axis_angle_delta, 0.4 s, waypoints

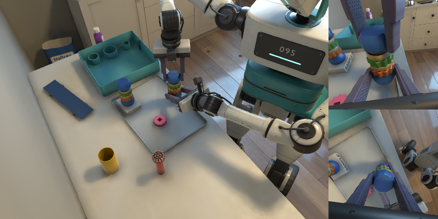R 261 -359 148, 0 0 -100, -55 83 0, 55. L 259 -362 55, -27 -84 -47, -95 31 0, 57. Base. Camera 915 126 946, -49 -41 -77, -57 82 -7

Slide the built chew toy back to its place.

right position: 0.0 0.0 0.0; rotation: 0.00 0.00 -1.00 48.6; gripper: 5.0
left position: 0.0 0.0 0.1; rotation: 0.11 -0.74 -0.66 0.3; gripper: 4.7
base: 0.0 0.0 0.0
